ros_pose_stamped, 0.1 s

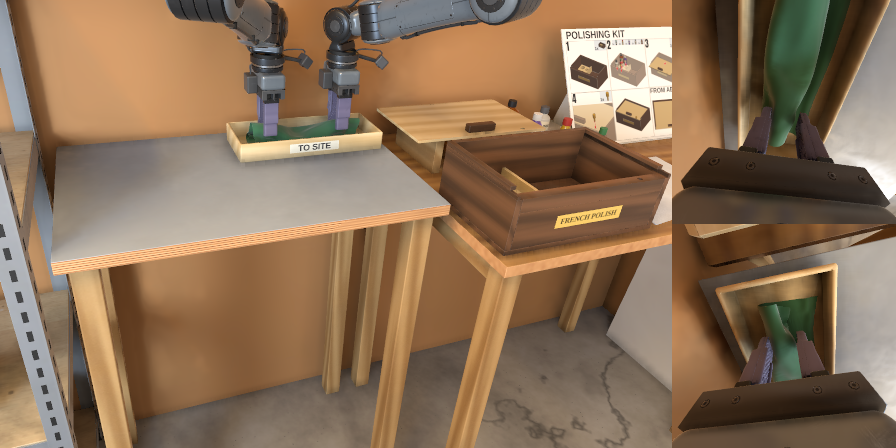R 341 -172 908, 0 0 -100, -99 15 0, 36. L 365 -11 908, 0 0 -100, -99 15 0, 36. Base. Camera -692 467 1354, 73 -46 -51, -50 -86 6
right_pose: {position: {x: 0.3408, y: -0.1724, z: 0.9084}, orientation: {x: -0.653, y: 0.758, z: 0.001, w: 0.001}}
right_gripper: {position: 0.0357}
left_pose: {position: {x: 0.3647, y: -0.0112, z: 0.9082}, orientation: {x: -0.653, y: 0.757, z: -0.002, w: 0.001}}
left_gripper: {position: 0.0362}
base: {forward: 0.0000, left: 0.0000, turn_left: 0.000}

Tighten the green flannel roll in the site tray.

right_pose: {position: {x: 0.3292, y: -0.1708, z: 0.9114}, orientation: {x: -0.653, y: 0.758, z: 0.001, w: 0.001}}
right_gripper: {position: 0.0356}
left_pose: {position: {x: 0.3531, y: -0.0096, z: 0.9112}, orientation: {x: -0.653, y: 0.757, z: -0.001, w: 0.000}}
